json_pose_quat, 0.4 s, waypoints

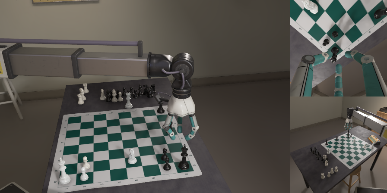R 440 -749 119, 0 0 -100, 89 -46 0, 38, tips 0 -27 147, 24 14 147, -24 14 147. Camera -313 -1170 690, 72 54 -45, 59 -81 -2
{"arm": {"position": [0.440, -0.749, 0.119], "rotation": [0.001, -0.855, -0.518, 0.000], "gripper": 0.038, "thumb": [0.000, -0.027, 0.147], "index": [0.024, 0.014, 0.147], "middle": [-0.024, 0.014, 0.147]}}

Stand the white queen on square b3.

{"arm": {"position": [0.516, -0.608, 0.119], "rotation": [0.000, -0.808, -0.589, 0.002], "thumb": [0.000, -0.026, 0.147], "index": [0.024, 0.013, 0.147], "middle": [-0.024, 0.013, 0.147]}}
